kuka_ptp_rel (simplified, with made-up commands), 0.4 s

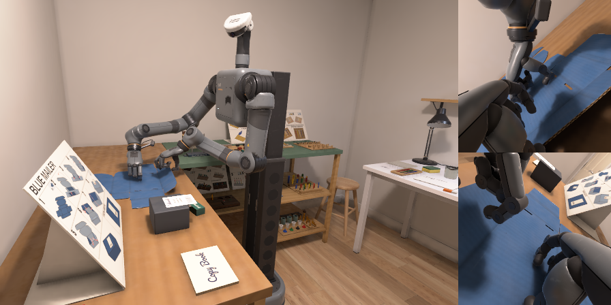R joints 21 38 -35 96 72 -66 -53, 507 -126 2, 1 0 -100, 11 99 1, 28, tips 17 16 108, 27 77 109, 6 44 75, -13 40 66. L joints 0 6 -68 103 -38 -77 64, 377 -96 41, 15 -1 -99, -98 10 -15, 28, tips 17 -16 108, 27 -77 109, 6 -44 75, -13 -40 67. Torso joints 747. Base. Camera 551 1112 452, -37 -89 -25, -93 37 4

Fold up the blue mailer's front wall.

R: PTP_REL {A1 -0.07, A2 -0.03, A3 -0.08, A4 0.12, A5 -0.15, A6 0.07, A7 0.12}
R: GRIP(34.9)
R: SET_index({index_x 0.0, index_y 1.0, index_z 0.2})
L: PTP_REL {A1 1.81, A2 -0.94, A3 2.09, A4 0.93, A5 1.48, A6 -0.96, A7 -2.71}
L: GRIP(22.2)
